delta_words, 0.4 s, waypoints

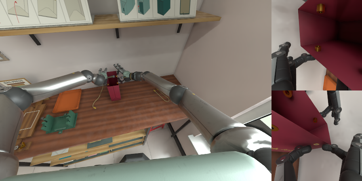R -168 550 645, -87 31 38, -10 -87 49, 25, tips 0 -22 128, 23 100 131, 0 21 130, -23 100 131. L -276 547 618, -14 61 78, 10 79 -61, 5, tips 0 14 128, 23 -78 145, 0 -9 130, -23 -78 145. Base. Camera 721, 0 76 65, 100 0 0

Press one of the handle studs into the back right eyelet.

R left 13 up 1 near 4 tipaway 0 open 1t500500501i500504496m500500500r500504496 L right 12 away 1 tipaway 0 close 5t500485489i500500500m500525482r500500500 B500500500
